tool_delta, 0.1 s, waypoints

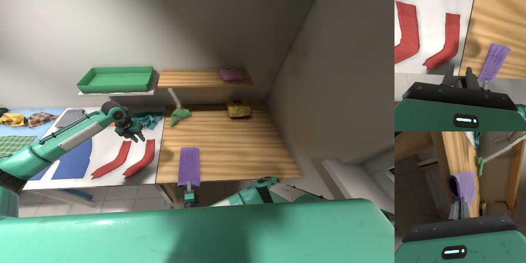R -47 778 233, -11 31 94, -3 -95 31, 5. L -307 579 401, 17 99 1, 98 -17 5, 30. Base. Head -3 52. Camera 793, 0 79 62, 100 0 0

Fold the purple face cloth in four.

R500503500502500500498 L500499500500500500500 B500500500 E499500
